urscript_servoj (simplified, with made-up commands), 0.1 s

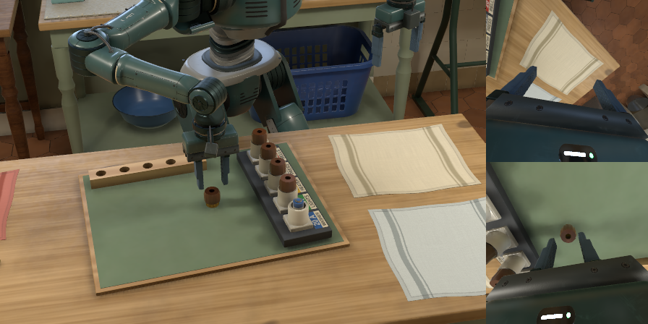R joints 80 75 -86 103 -94 85 46, 422 -404 895, 0 0 -100, -32 -95 0, 43. L joints 109 23 -92 87 -73 96 -116, 475 75 1072, 0 0 -100, 0 100 0, 110. Torso joints 371. Base. Camera 1544 -1116 1849, -67 48 -56, 59 81 -2
right: servoj([1.3917, 1.3127, -1.4956, 1.7928, -1.6403, 1.4841, 0.8094])
right: rq_move(155)
left: servoj([1.9067, 0.4081, -1.6134, 1.5118, -1.2666, 1.6784, -2.0276])
left: rq_move(0)
set_torso([0.371])
set_base([0.000, 0.000, 0.0000])

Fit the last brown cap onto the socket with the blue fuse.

right: servoj([1.3868, 1.3220, -1.4973, 1.7973, -1.6419, 1.4770, 0.7996])
set_base([0.000, 0.000, -0.0001])
